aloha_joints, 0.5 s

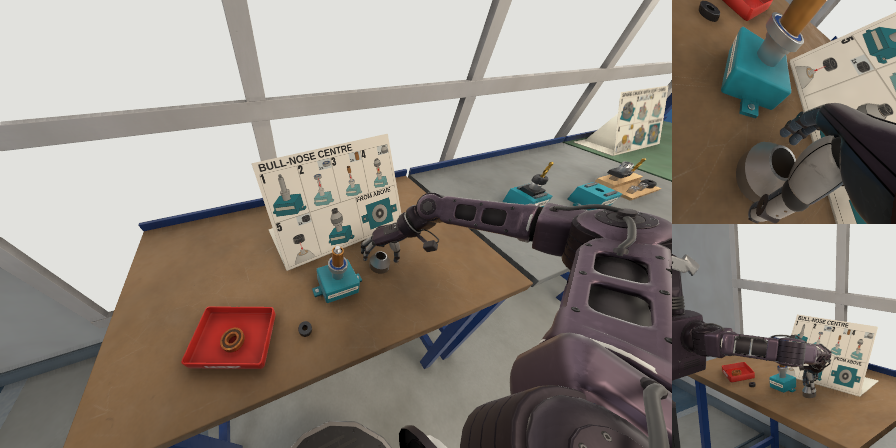R joints 93 73 -112 96 120 -44 -55, 459 -291 37, 0 0 -100, 50 87 0, 71, tips 13 -3 105, 20 81 105, 5 81 105, -8 34 55, -18 33 50. Torso joints 619. Base. Camera 129 -33 526, 69 -26 -67, -36 -93 0
[1.615, 1.280, -1.955, 1.682, 2.097, -0.769, -0.958, 0.89, 0.013, -0.003, 0.105, 0.020, 0.081, 0.105, 0.005, 0.081, 0.105, -0.008, 0.034, 0.055, -0.018, 0.033, 0.050, 0.619, 0.000, 0.000, 0.000]

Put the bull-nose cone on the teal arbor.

[1.575, 1.264, -1.968, 1.661, 2.114, -0.726, -0.996, 0.89, 0.013, -0.003, 0.105, 0.020, 0.081, 0.105, 0.005, 0.081, 0.105, -0.008, 0.034, 0.055, -0.018, 0.033, 0.049, 0.619, 0.000, 0.000, 0.000]
